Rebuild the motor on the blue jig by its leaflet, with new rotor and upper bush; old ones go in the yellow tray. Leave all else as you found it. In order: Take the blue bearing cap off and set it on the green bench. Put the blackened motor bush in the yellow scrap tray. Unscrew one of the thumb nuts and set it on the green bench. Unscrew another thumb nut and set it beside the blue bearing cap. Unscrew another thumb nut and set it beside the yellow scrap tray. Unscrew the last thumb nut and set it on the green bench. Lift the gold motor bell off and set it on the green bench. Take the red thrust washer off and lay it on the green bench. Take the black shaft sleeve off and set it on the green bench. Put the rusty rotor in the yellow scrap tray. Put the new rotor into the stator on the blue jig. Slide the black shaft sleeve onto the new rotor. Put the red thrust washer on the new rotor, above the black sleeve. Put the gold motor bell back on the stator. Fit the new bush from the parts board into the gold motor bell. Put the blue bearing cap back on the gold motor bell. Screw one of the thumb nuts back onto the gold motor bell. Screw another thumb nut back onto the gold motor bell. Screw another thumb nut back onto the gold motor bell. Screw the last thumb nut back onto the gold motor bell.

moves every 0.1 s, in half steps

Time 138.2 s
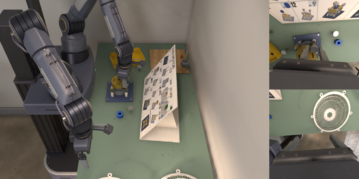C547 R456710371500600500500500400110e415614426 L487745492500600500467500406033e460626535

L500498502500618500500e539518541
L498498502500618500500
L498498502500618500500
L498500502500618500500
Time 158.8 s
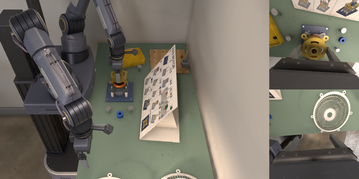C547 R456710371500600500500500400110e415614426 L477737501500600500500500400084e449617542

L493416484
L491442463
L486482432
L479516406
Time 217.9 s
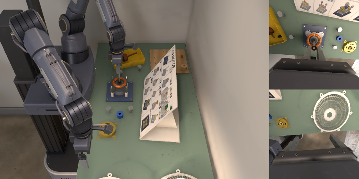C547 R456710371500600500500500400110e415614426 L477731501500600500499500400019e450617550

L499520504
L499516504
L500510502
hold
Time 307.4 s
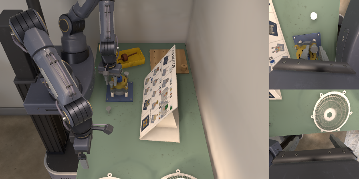C547 R456710371500600500500500400110e415614426 L468745492500600500401500511033e465627544

L498500502500382500500
L498498502500382500500
L498498502500382500500
L500498502500382500500e468488475
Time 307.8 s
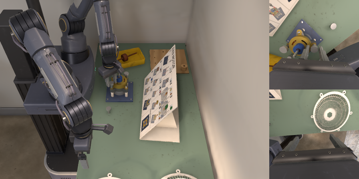C547 R456710371500600500500500400110e415614426 L468745492500600500429500429033e457623537

L498500502500380500500
L497500504500382500500
L498498502500380500500
L498498502500380500500
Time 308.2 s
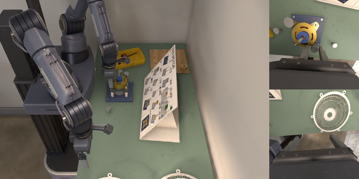C547 R456710371500600500500500400110e415614426 L468745492500600500511500401033e450621531

L500500502500382500500
L500500502500382500500
L498498502500380500500
L498498502500380498500
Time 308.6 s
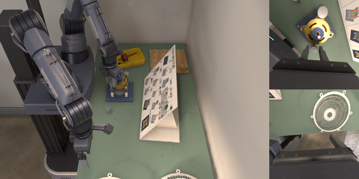C547 R456710371500600500500500400110e415614426 L468745492500600500584500446033e441620524

L497498504500382498500
L497500504500380500500
L498500502500384500500e465506470
L500498500500386500467
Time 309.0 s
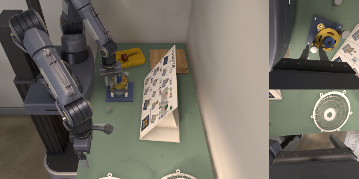C547 R456710371500600500500500400110e415614426 L468745492500600500595500532033e432621517

L500498502500418500500
L498498502500456500500
L497500504500480498500
hold
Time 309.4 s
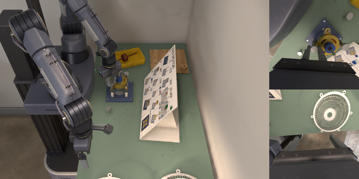C547 R456710371500600500500500400110e415614426 L468745492500600500580500560024e428622513

hold
hold
hold
L499500504500536500500
L499500504500574500500
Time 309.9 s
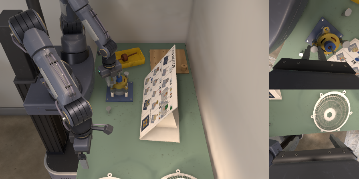C547 R456710371500600500500500400110e415614426 L468745492500600500590500544024e429622514

L499500504500600500500
L499500504500612500500
L499500504500618500500
L499500504500622500500
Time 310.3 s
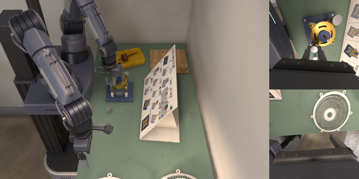C547 R456710371500600500500500400110e415614426 L467745492500600500593500464024e437620521

L499500504500620500500
L499500504500622500500
L500500502500620500500
L500500502500622500500
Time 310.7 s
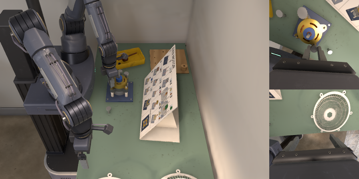C547 R456710371500600500500500400110e415614426 L467745492500600500529500404024e445620528

L500500502500622500500
L500500502500620500500
L500500502500620500500e546514534
L500500502500618500500
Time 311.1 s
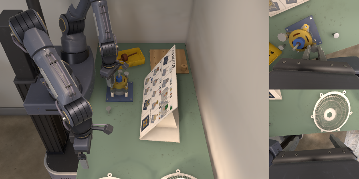C547 R456710371500600500500500400110e415614426 L467745492500600500444500417024e454622535

L500500502500620500500
L500500502500620500500
L500500502500620500500
L500500502500620500500
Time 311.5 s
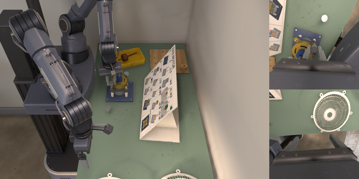C547 R456710371500600500500500400110e415614426 L468745492500600500400500492024e462626542

L500500502500620500500
L500500502500622500500
L500500502500622500500
L500500502500618500500
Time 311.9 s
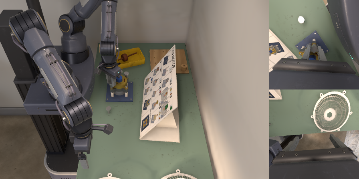C547 R456710371500600500500500400110e415614426 L468745492500600500432500574024e470631547

L498500502500618500500
L498500502500620500500
L498500502500620500500
L498500502500620500500
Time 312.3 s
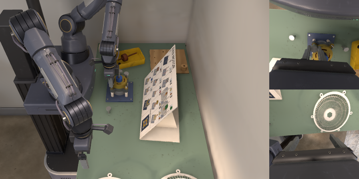C547 R456710371500600500500500400110e415614426 L468745492500600500515500599024e476637552

L498500502500620500500
L500500502500618500500
L500500502500620500500e529538518
L499500504500614500510
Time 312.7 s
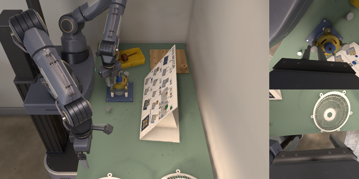C547 R456710371500600500500500400110e415614426 L468745492500600500586500551024e482644556

L499500504500582500509
L499500504500548500500
L499500504500520500500
L498500502
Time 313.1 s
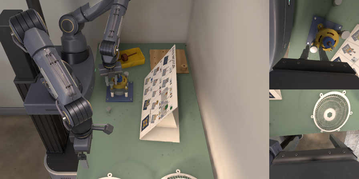C547 R456710371500600500500500400110e415614426 L468745492500600500598500522033e485647558

hold
hold
hold
hold
L498500502500466500500
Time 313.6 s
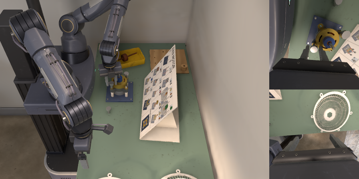C547 R456710371500600500500500400110e415614426 L468745492500600500597500525033e485647558

L498500502500428500500
L498498502500402500500
L498498502500388500500e480472488
L500498502500382500500
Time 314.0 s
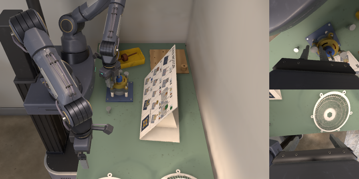C547 R456710371500600500500500400110e415614426 L467745492500600500553500585033e481642555

L500498502500382500500
L498498502500382500500
L497498504500382500500
L497500504500380500500
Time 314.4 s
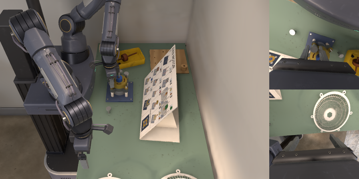C547 R456710371500600500500500400110e415614426 L468745492500600500468500595033e475635551

L498500502500380500500
L498498502500380500500
L500498502500380500500e470476477
L498498502500380500500
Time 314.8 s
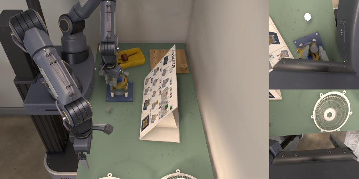C547 R456710371500600500500500400110e415614426 L468745492500600500406500533033e468629546

L498498502500382500500
L498498502500382500500
L500500502500380500500
L500500502500380500500
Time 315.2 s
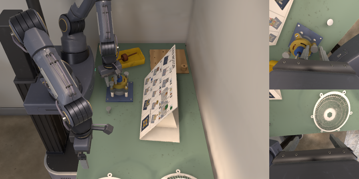C547 R456710371500600500500500400110e415614426 L468745492500600500415500448033e460625540

L498498502500380500500
L498498502500380500500
L498498502500380500500
L498498502500380500500
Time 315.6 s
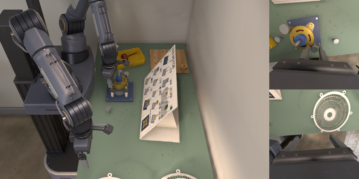C547 R456710371500600500500500400110e415614426 L468745492500600500488500401033e452621533

L498500502500380500500
L500500502500380500500e467496473
L497500504500382500500
L497498504500384500500
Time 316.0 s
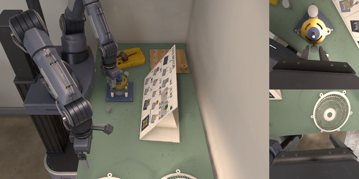C547 R456710371500600500500500400110e415614426 L468745492500600500570500429033e444620526

L498498502500382500500
L498498502500380500500
L498500502500380500500
L498500502500380498500
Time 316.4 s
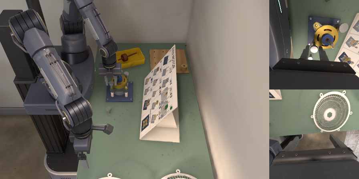C547 R456710371500600500500500400110e415614426 L468745492499600500599500511033e435621519

L500500502500388498467
L499500504500420500500
L500498502500454500500
L498498502500482500500
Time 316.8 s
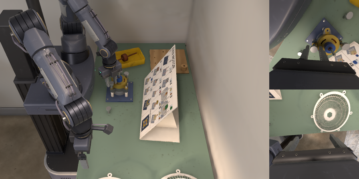C547 R456710371500600500500500400110e415614426 L468745492500600500581500559028e428622513

hold
hold
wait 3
L499500504500534500500
L499500504500572500500e531490527
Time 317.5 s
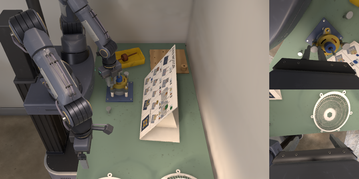C547 R456710371500600500500500400110e415614426 L468745492500600500586500551024e429622514

L499500504500600500500
L499500504500612500500
L499500504500618500500
L499500504500620500500
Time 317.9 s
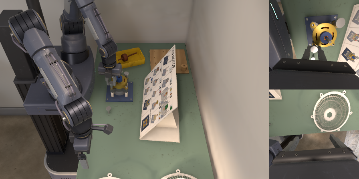C547 R456710371500600500500500400110e415614426 L467745492500600500597500474024e437620521

L499500504500620500500
L499500504500620500500
L499500504500618500500
L500500502500620500500
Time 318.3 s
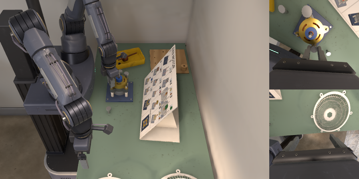C547 R456710371500600500500500400110e415614426 L467745492500600500541500409024e445620528

L500500502500622500500
L500500502500620500500
L500500502500618500500
L500500502500620500500
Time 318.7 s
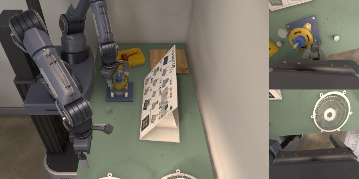C547 R456710371500600500500500400110e415614426 L467745492500600500454500411024e454622535

L500500502500622500500e548518534
L500500502500620500500
L500500502500620500500
L500500502500620500500
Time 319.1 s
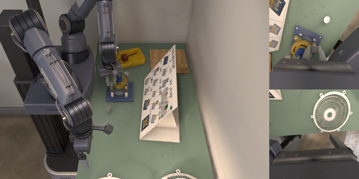C547 R456710371500600500500500400110e415614426 L468745492500600500402500482024e463626542

L500500502500618500500
L500500502500620500500
L500500502500618498500
L500500502500620498500
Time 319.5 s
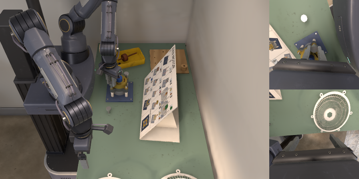C547 R456710371500600500500500400110e415614426 L468745492500600500424500565024e471631548

L498500502500622500500
L498500502500618500500
L498500502500620500500
L498500502500622500500
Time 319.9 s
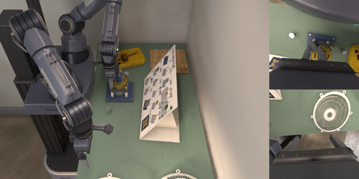C547 R456710371500600500500500400110e415614426 L468745492500600500504500600024e477637552

L498500502500618500500
L498500502500620500500
L499500504500618500500e527536520
L499500504500612500510
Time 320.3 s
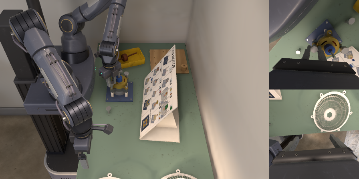C547 R456710371500600500500500400110e415614426 L468745492500600500580500560024e483644556

L499500504500582500509
L499500504500546500500
L499500504500518500500
hold
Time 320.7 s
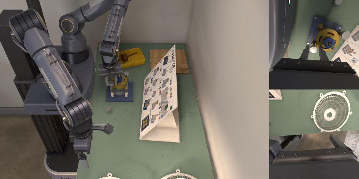C547 R456710371500600500500500400110e415614426 L468745492500600500598500522033e485648558

hold
hold
hold
L498498502500466500500
L498498502500428500500
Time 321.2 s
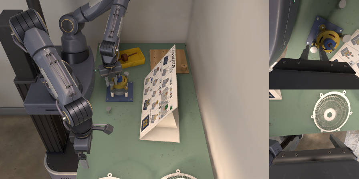C547 R456710371500600500500500400110e415614426 L468745492500600500592500539033e484647557

L498498502500402500500
L498500502500388500500e480474486
L498500502500382498500
L498498502500382498500
